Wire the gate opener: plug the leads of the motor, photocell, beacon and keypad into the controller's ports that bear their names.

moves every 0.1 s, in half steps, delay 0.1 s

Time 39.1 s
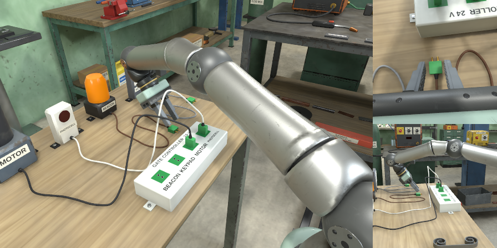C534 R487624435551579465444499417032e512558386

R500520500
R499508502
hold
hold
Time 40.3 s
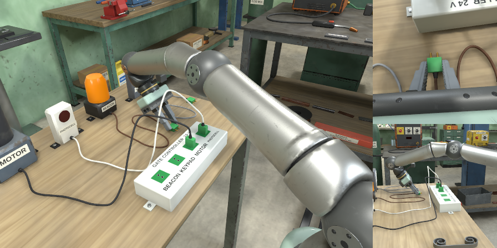C534 R487626436550580466442501418025e512559387

R500420500526518504500e534404482
R501412498529520507500
R500412500529520507500
R500412500529522507500
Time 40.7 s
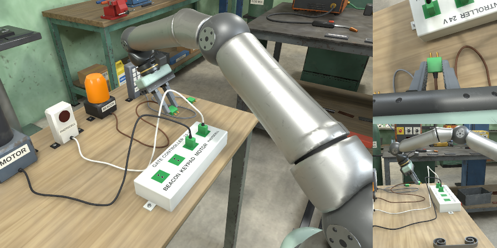C534 R487609435543587476432514428025e518540383

R500414500529522507500
R500414494529520507500
R498414487529520507500
R497420473529520507500
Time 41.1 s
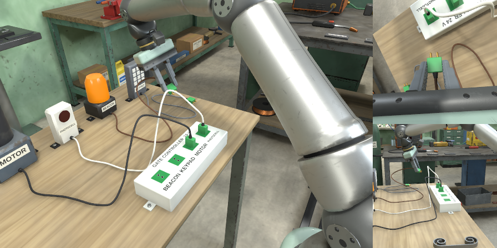C534 R487590435535593490420524444025e523522374

R497430458529520507500
R496444438530522505500
R494460425527522505500
R495478418527520505500
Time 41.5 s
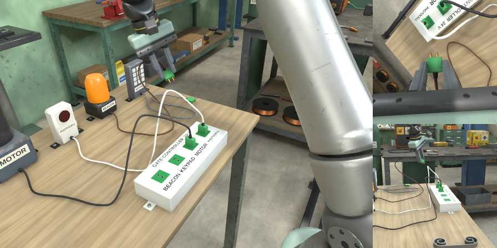C534 R486576424531595506412531465025e529505358

R494490415529520507500
R493496414529520507500
R493500414527520505500
R493500414529522507500
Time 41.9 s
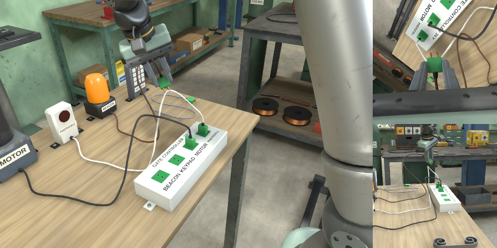C534 R485574405528593523406532485025e534493339

R494500413529522507500
R494506413529520507500
R493514417529522507500
R494530422527522505500
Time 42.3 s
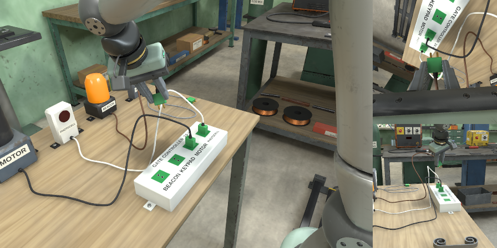C534 R484575386528588539404528507025e539488324

R494546431527522505500
R495564448529522507500
R498576466529520507500e451516516
R499584483529520507500e438524525
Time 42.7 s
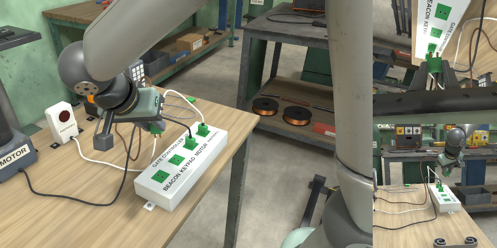C534 R482586372532579552406520528025e536488320

R498584493529522507500
R500578497529522507500
R500566500529520507500
R500550500524516505500
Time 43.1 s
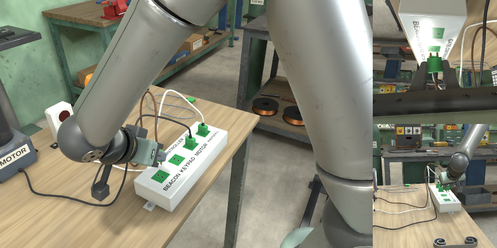C534 R482604371538568563411508546025e521495325

R500534500517512505500
R501518498
R500506500502502501500
R500500500
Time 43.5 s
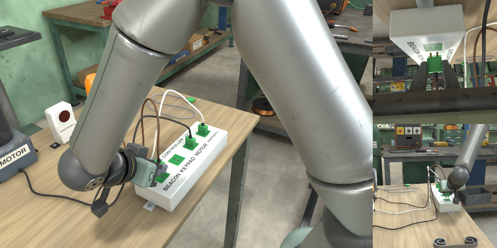C534 R482610371541562567415500552025e511500327

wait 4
R498500499
hold
hold
hold
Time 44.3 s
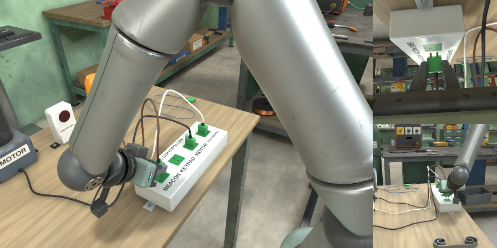C534 R482610371541562567415500553025e511501327

R500504500503500500500
R502510501
R502512501
R500512500
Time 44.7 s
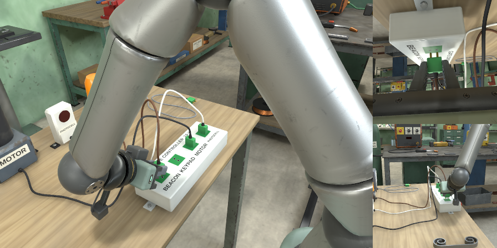C534 R482612371541561567415500553025e510501327

R500514500
R500516500
R500518500
R500522500
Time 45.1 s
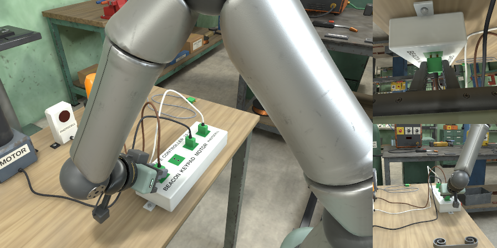C534 R482614371542560568415499553025e508503327

R500526500
R500528500
R500524500
R500522500496500502500
